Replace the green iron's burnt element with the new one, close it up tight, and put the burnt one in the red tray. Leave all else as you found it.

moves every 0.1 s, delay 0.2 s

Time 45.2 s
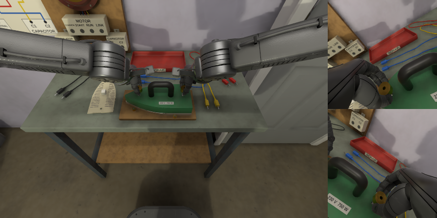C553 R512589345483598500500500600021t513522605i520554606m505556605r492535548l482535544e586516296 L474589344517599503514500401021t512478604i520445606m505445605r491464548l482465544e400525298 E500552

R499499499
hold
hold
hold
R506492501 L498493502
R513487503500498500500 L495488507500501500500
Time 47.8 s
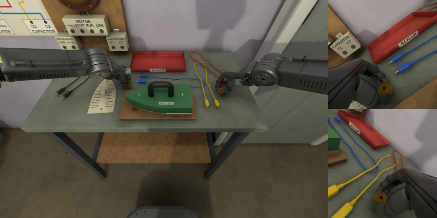C553 R552608360485599498475498597021t513521605i520554606m505556605r492535548l482535544e609540283 L458608371516599502500502400021t512478604i520445606m505444605r491464548l482465544e397539299 E500552

Rt500498500i500502500m500502500 Lt500502500i500498500m500498500
Rt500498500i500503500m500503500 Lt500502500i500497500m500497500
Rt500495500i500507500m500507501r500500501l500500501 Lt500505500i500493500m500494500r500500501l500500501
Rt500494500i500507500m500509501l500499503 Lr500500503l500502502
Rt500494499m500509500r500499505 Lt501503500r500502505l500501502
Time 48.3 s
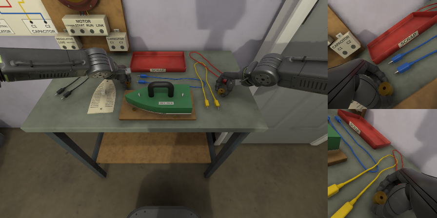C553 R553608360485599498475498597027t513518605i520558606m505558605r492535548l482535544e609540283 L458608371516599502500502400028t512481604i520440606m505441605r491464548l482465544e397539299 E500552

Rt500499500m500507500l501498504 Li500499500
Rr500500503 Lr500500502l501501503
Rr500500502l501499502 Lr500500502
Rr500500502l500500502
R499499499t499501500m500500501 Ll500500502
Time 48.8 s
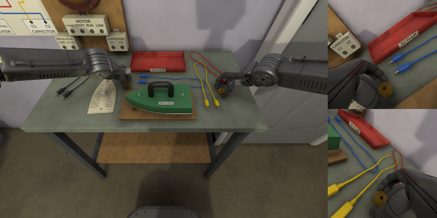C553 R552608360485599498475498597038t513514605i520563606m505566605r492535553l482533548e609540283 L458608371516599502500502400035t513484604i520437606m505437605r491466553l482467547e397539299 E500552

L500499499r500500501
Rm500499501r500499501
R500497499m501499500 L500497499
R500491499m501498500 L500490499e502493500
R499483498 L500481498e501487498
R498474495501499501500m500498500 L504470497501500500500
R497466491501499504500 L509462494503501500500
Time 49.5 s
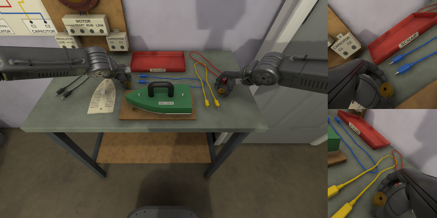C553 R552607360485599498475498597036t512515605i520564606m506565606r492533555l482533550e609539282 L458606371516599502500502400035t513485604i520437606m505437605r491466555l482467550e397538299 E500552

R497459484503497509500 L520459489511504501500
R495455478505495515500 L531460483519507501500
R494453473506494519500 L541463478526508501500
R492453470506493521500 L547465476528509501500
R492454468506493521500 L550467475529510501500e511501509
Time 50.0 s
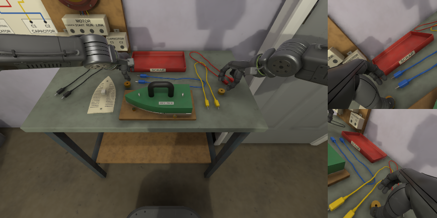C553 R550589354472596502471490595036t512515605i520564606m506563606r492533555l482533550e616538272 L467589367515597518494519402035t513485604i520437606m505437605r491466555l482467550e396531297 E500552

R492455468507493521500 L550469475529510501500e517501513
R492459470506493520500 L548470475528510500500e519502514
R492465473506494519500 L545473477526509500500e523503516
R493480477505495515500 L539477479523508500500e523503515
R495496482504496512500 L534480483520507500500e524503514
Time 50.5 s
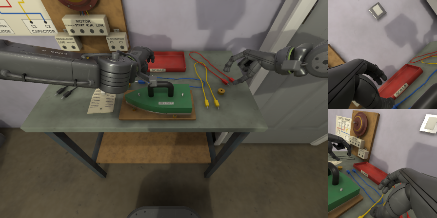C552 R547572343447585506468474591036t512515605i520564606m506563606r492533555l482533550e621542260 L485577359518585550482553417035t513485604i520437606m505437605r491466555l482467550e400531301 E500552

R496509489 L527483486517506500500e520502511
R497515494 L521487489513504500500
R498512497 L513492492509503500500
hold
hold
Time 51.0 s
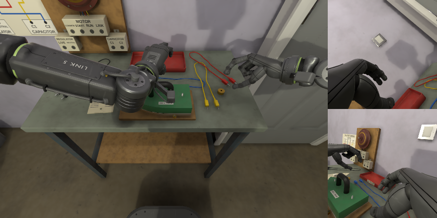C552 R545573337437577507468466588036t512515605i520564606m506563606r492533555l482533550e623546253 L498569353522569569475572435035t513485604i520437606m505437605r491466555l482467550e409532306 E500552

R499500499
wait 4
R498499499 L498499499
hold
hold
hold
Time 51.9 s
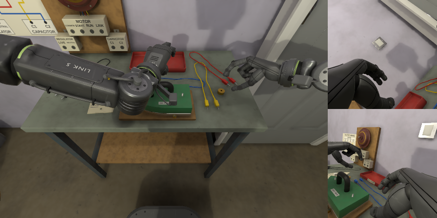C553 R545574337437577507468466588036t512515605i520564606m506563606r492533555l482533550e623547253 L499569352523567570475574437035t513485604i520437606m505437605r491466555l482467550e410533306 E500552

hold
Lt513494501i500492500m500496501r500500501
Lt534478495i501471495m500478502r500502512l500501503
Lt543460482i502455485m500459497r497481539l497494525
Lt532447467i502456479m499446485r493438541l489465537
Lt501445462i501470481m499459483r494412512l483438523
